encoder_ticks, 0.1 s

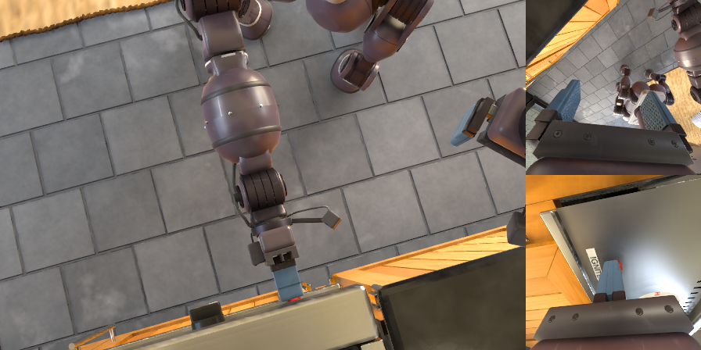R joints 72 -9 -25 49 0 7 95, 777 266 698, 70 71 1, -2 1 100, 0. L joints -4 100 58 130 108 -98 48, 512 376 1004, 0 0 -100, 0 -100 0, 94. Torso joints 83. Camera 752 186 1605, -13 -6 -99, -49 87 1
2867,1947,1766,2609,2044,2130,3130,0,2003,3183,2707,3530,3273,935,2596,94,83

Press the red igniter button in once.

2907,1933,1777,2543,2071,2156,3111,0,2002,3182,2704,3527,3272,937,2592,94,83
